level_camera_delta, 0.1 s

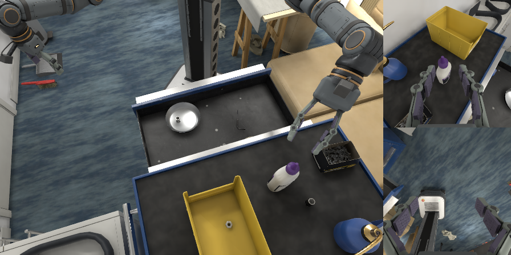R -553 663 607, 0 100 0, -88 0 48, 106. L 238 535 239, -46 62 -64, -82 -1 57, 48. Camera 1693, -5 88 46, 100 5 0

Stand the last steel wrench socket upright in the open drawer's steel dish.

R500500500500500500501 L507498492501492499500
